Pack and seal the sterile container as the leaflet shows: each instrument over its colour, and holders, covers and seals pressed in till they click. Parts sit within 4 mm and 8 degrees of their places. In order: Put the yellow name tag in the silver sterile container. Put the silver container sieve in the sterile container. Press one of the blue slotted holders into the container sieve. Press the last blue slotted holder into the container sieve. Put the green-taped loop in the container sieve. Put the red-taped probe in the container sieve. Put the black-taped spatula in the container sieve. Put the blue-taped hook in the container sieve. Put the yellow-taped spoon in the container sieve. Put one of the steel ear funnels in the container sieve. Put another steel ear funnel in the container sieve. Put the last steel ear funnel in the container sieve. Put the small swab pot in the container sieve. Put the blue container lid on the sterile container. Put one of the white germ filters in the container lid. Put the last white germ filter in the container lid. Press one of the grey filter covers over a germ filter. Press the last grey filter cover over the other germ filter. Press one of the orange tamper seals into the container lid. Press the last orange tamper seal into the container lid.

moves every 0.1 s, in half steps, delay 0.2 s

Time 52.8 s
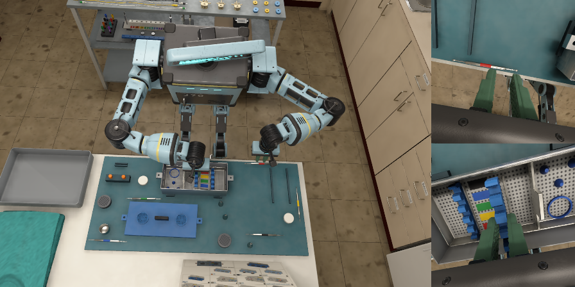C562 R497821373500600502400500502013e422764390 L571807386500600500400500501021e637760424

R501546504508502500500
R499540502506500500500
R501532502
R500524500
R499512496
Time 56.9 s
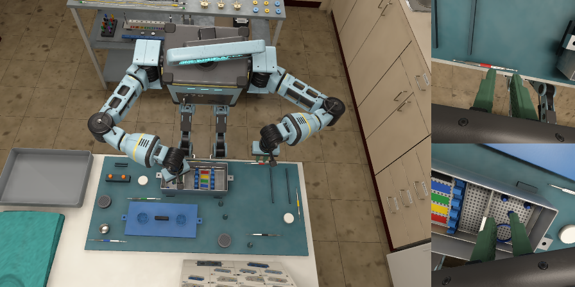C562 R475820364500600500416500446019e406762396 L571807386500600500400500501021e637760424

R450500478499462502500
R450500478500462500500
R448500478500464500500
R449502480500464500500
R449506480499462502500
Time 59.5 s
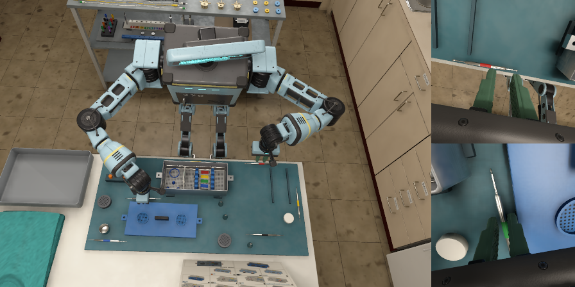C562 R442841351500600500502500400014e391769406 L571807386500600500400500501021e637760424

R500502500500500500486
hold
hold
hold
R500496500
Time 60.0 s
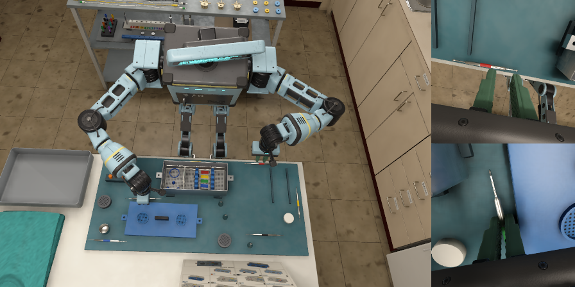C562 R442843351500600500502500400007e391770406 L571807386500600500400500501021e637760424

R500476500
R500450500
R500424500
R502410501500502500500
R514420504
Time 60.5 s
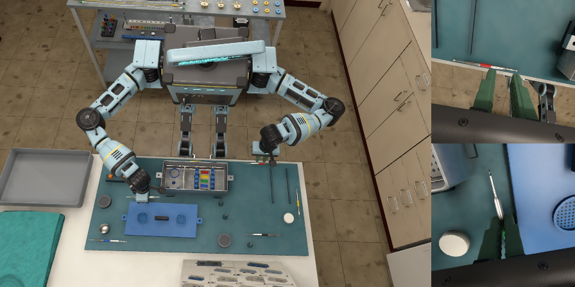C562 R442835351500600500502500400006e390768406 L571807386500600500400500501021e637760424

R530442510e508470492
R555468519e521480483
R574488524e533492476
R587500529500502500500
R595498531
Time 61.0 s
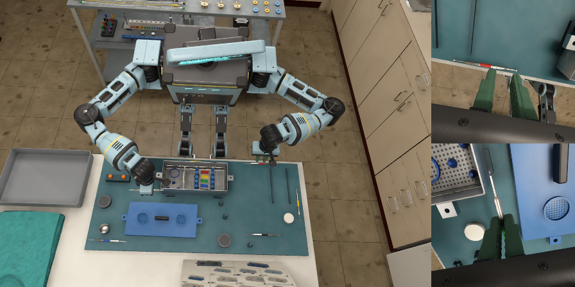C562 R451819354500600500501500400006e391760404 L571807386500600500400500501021e637760424

R597500532
R599500532
R599500532e568498468
R599500532501502498500e572496471
R597500532e575500474
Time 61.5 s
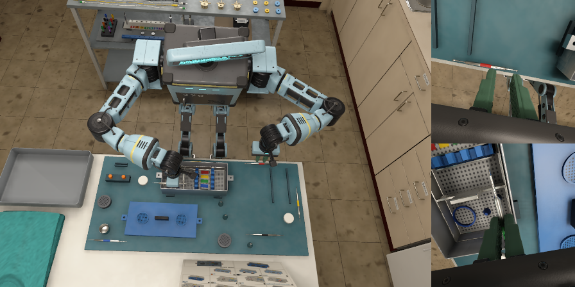C562 R477819362500600500500500400006e406761396 L571807386500600500400500501021e637760424

R597500534
R595500533
R586500527
R563510521
R536516512
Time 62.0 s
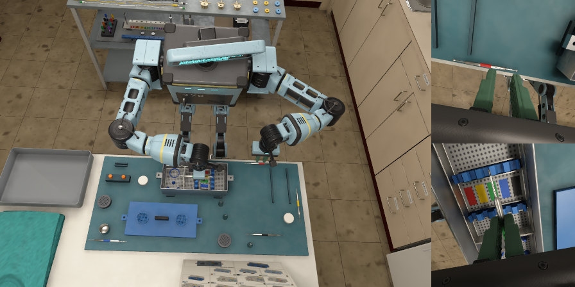C562 R503819370500600500499500400006e426761389 L571807386500600500400500501021e637760424

R515512506
R502504501500502500500
hold
R500500500
R500504500
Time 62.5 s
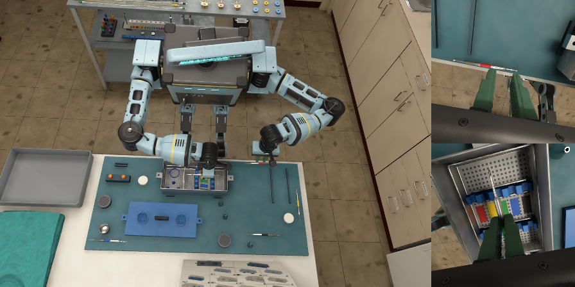C562 R510822373500600500498500400006e435763388 L571807386500600500400500501021e637760424

R501518502500498500500
R503536503e506512500
R503550503
R502554501
R500544500
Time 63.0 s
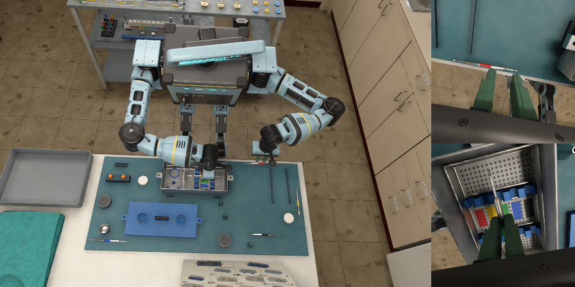C562 R510827373500600500499500400006e435765388 L571807386500600500400500501021e637760424

R500532500
R500522500
R500516500
R500510500
hold
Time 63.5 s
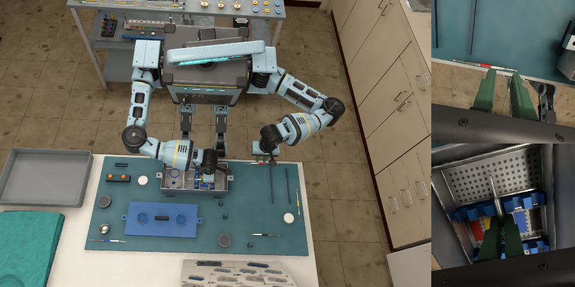C562 R511837373500600500499500400006e436771389 L571807386500600500400500501021e637760424

R500500500
hold
R500500500500500500510
R500500500500500500506
hold
hold
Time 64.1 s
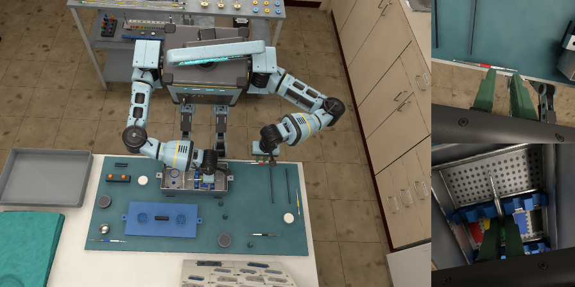C562 R511838373500600500499500400007e436771389 L571807386500600500400500501021e637760424

R500496500 L500502500500502500500
R500476500 L503508503500516500500
R500454500 L506516508500530500500
R500440500 L508518510500536500500
R498436499e497460497 L506520510500538500500
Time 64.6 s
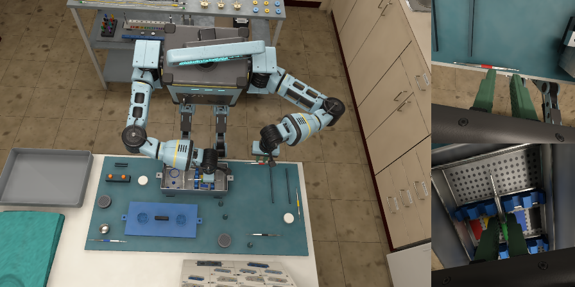C562 R511834373500600500499500400012e436770389 L571808386500600500400500509021e637761424

R488444499 L506520508500538500500
R474454497 L506520508500538500500
R446470492 L506520510500536500500
R423480488 L506518508500536500500
R406484488 L506518508500538500500
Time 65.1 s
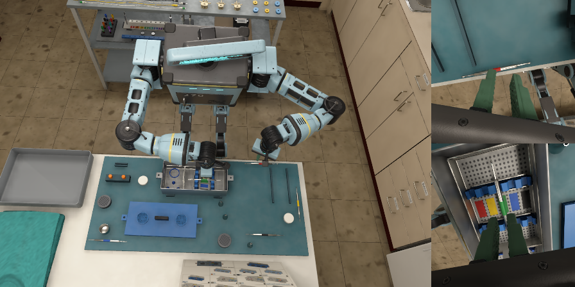C562 R507819373500600500499500400012e433762388 L573814389500600500410500543021e639762427

R398482486e409484524 L506518510500538500500
R396482485 L506518510499536502500
R396484485 L508520508499536502500
R398484486 L508520508500536500500
R396482485 L506520508500538500500
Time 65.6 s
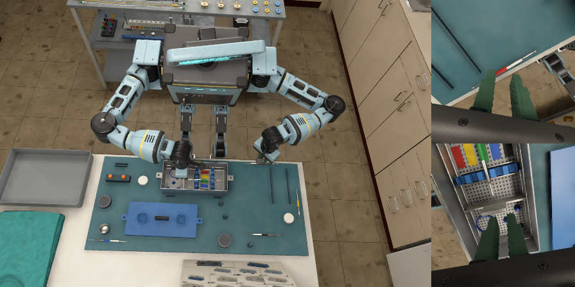C562 R483815369500600500499500400012e410759394 L574818391500600500428500569021e641764430

R396482487e428486545 L506518508498538499500e504494509
R396482487e433484549 L508518510498536499500e504494509
R396482487 L506518510500536500500
R398484486 L508520510500538500500
R413486485499502502500 L508520508500538500500
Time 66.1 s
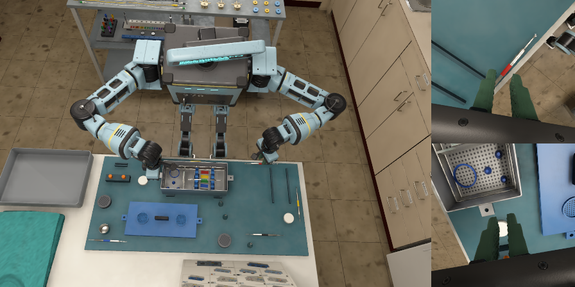C562 R452810366501600500499500400012e389756406 L577824394500600500459500591021e642764433

R434488491 L506520508500536500500
R464494495 L506520508500536500500
R490498497 L506516508500534500500
R500500500 L505510503500520500500
R500500500
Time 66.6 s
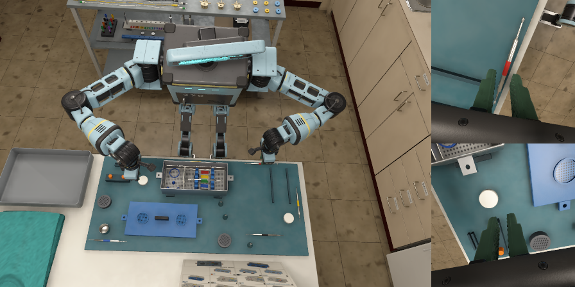C562 R435807363500600500498500400012e379756416 L578829396500600500494500600021e643766436

L500500500500500500500
hold
L499504502
L501526504
L502548509500498500500
L502556509499496502500
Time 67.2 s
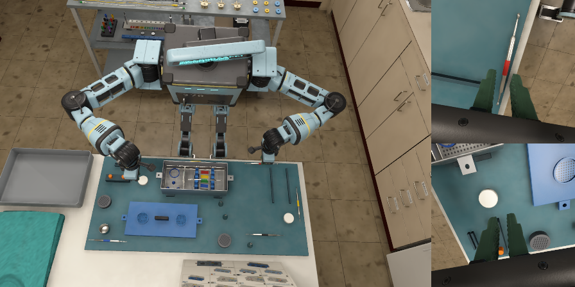C562 R435807363500600500498500400012e379756416 L579831396500600500499500600021e644766436

L501550504
L499530502
hold
hold
L500498500500500500479
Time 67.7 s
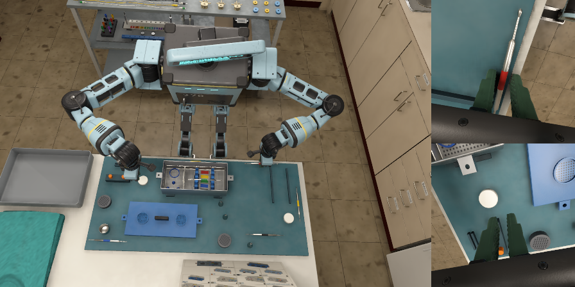C562 R435807363500600500498500400012e379756416 L579843398500600500498500600021e643770437

L502500501
hold
hold
L500496500
L498478499
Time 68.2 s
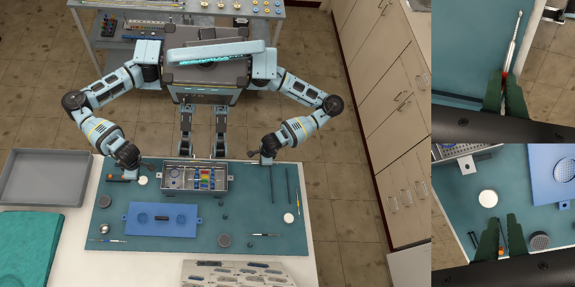C562 R435807363500600500498500400012e379756416 L579843398499600500498500600007e643770437

L492456498
L470444494501500498500
L447440490502500499500e476490444
L431440486e460488425
L424442484502502499500
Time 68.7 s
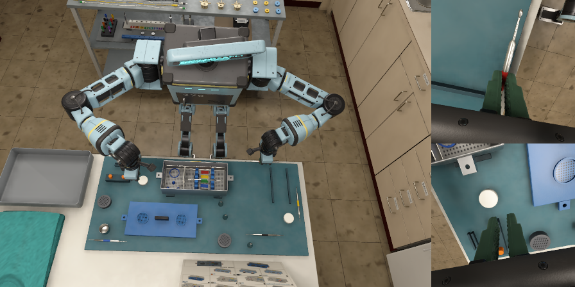C562 R435807363500600500498500400012e379756416 L577835398500600500497500600006e643769435

L418450482
L412460481502500501500
L406476479502500501500
L402492480502502501500
L402500480
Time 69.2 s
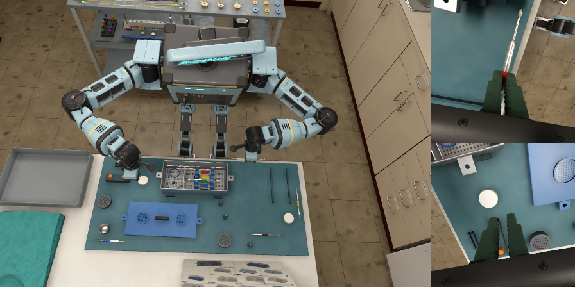C562 R435807363500600500498500400012e379756416 L555820393500600502498498600006e629767414

L400500480502500501500e409502439
L400500480e407498446
L400500478
L404500479501502502500
L414500481
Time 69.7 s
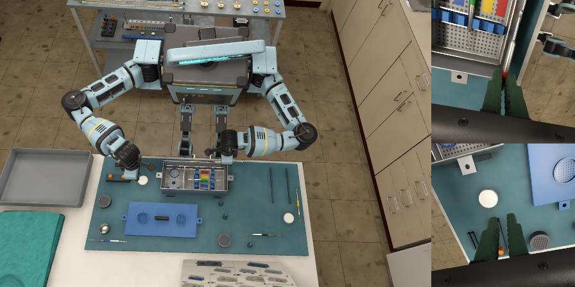C562 R435807363500600500498500400012e379755416 L528819387500600504498496600006e604768395

L439508488
L465516493500500500500
L485514496
hold
hold
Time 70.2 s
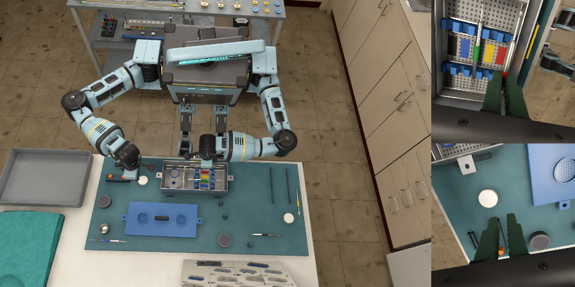C562 R435807363500600500498500400012e379755416 L509821383500600505499495600006e585770389

hold
L502518501
L501540502
L502552501
L500552500
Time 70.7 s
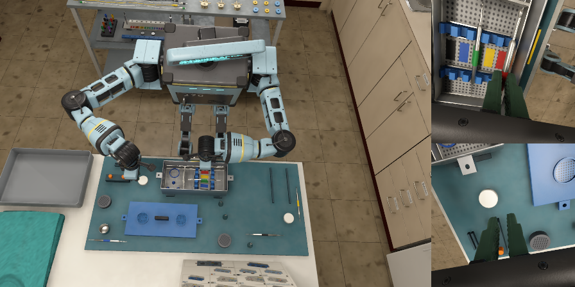C562 R435807363500600500498500400012e379755416 L508824383500600505499495600006e584771389

L500544500e499516502
L500530500
L500520500
L500516500
L500510500
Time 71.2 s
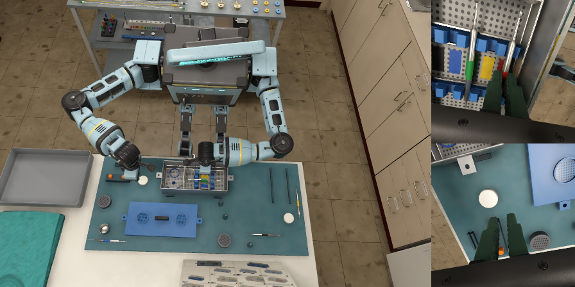C562 R435807363500600500498500400012e379756416 L508836383500600505499495600006e584777390

hold
hold
L498500499500502500510
L500500500500502500506
L500500500
hold
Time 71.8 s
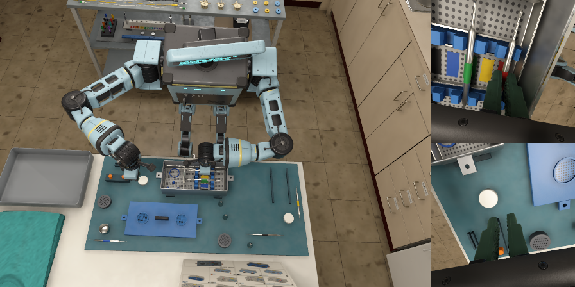C562 R435807363500600500498500400012e379756416 L508837383500600505500495600011e584778390

L500488500
L500464500
L501446498
L502438501
L505442497
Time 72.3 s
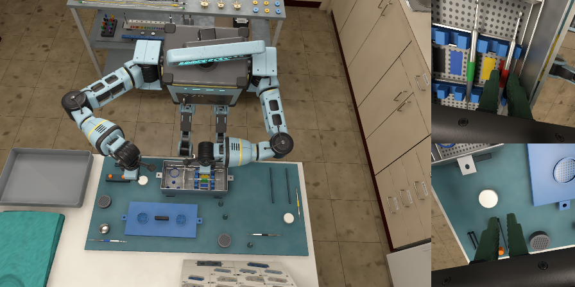C562 R435807363500600500498500400012e379756416 L508834383500600505500495600012e584777390

L513452489
L531468475500500500508
L554486460498500499500
L570498448e558486515
L580502440498500499500
